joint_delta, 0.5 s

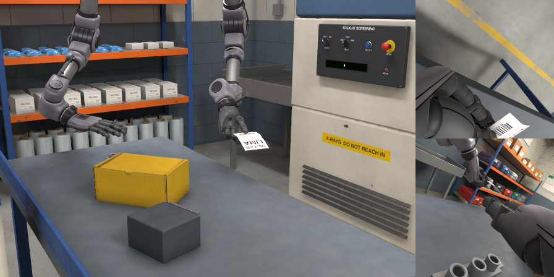R joints -20 15 85 79 -75 -100, 195 -179 62, -6 41 -91, 22 90 38, 29, tips 55 104 75, 30 143 97, 5 153 102, -20 145 98, -44 122 85. L joints -41 2 82 -116 -21 -45, 226 301 124, 91 41 0, 0 1 100, 0, tips 15 -41 124, 21 -51 126, 5 -52 124, -12 -43 57, -28 -40 52. Torso joints 704. Base. Camera 1731 385 505, -96 -13 -26, -13 99 -1

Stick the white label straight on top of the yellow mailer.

R500500500500500500501t500500500i500501500m500500500r500500500l500500500 L500500500501499499500t502485494i499510496m500503498r500500500l500500500 B493478534
